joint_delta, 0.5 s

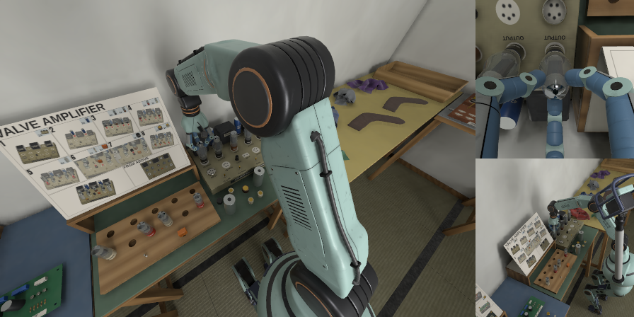R joints -7 21 83 -1 67 -53, 514 60 173, -1 0 -100, 49 87 -1, 24, tips 0 -19 145, 18 11 146, -17 10 145. Torso joints 185. Base. Camera 43 170 629, 55 -34 -77, -52 -85 0

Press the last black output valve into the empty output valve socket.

R500509512500478500485t500528483i465480472m534482475 B500500500
